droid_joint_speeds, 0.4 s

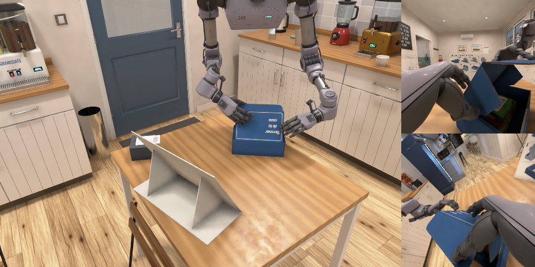R joints -22 -3 120 53 -78 10, 295 -51 197, -32 82 -47, 94 25 -22, 92, tips 15 -7 125, 25 100 126, 5 100 125, -16 100 122, -39 98 105. L joints -9 15 89 96 -66 -58, 356 124 124, -7 -77 -64, -73 47 -49, 53, tips 15 -12 125, 23 -80 125, 5 -81 125, -14 -81 121, -35 -82 109. Torso joints 643. Base. Camera 1537 -213 810, -86 -4 -51, -3 100 -4

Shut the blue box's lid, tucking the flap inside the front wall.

[0.00, 0.00, 0.00, 0.00, 0.00, 0.00, 0.14, 0.000, 0.011, 0.004, -0.001, -0.007, 0.002, 0.000, -0.003, 0.001, 0.000, 0.000, 0.000, 0.001, 0.004, -0.002, -0.02, -0.02, 0.26, -0.43, -0.13, 0.86, 0.36, 0.000, 0.008, 0.000, 0.000, -0.007, 0.001, 0.000, -0.005, 0.000, 0.000, -0.005, 0.000, -0.001, -0.009, 0.000, 0.000, 0.000, 0.000, 0.000]
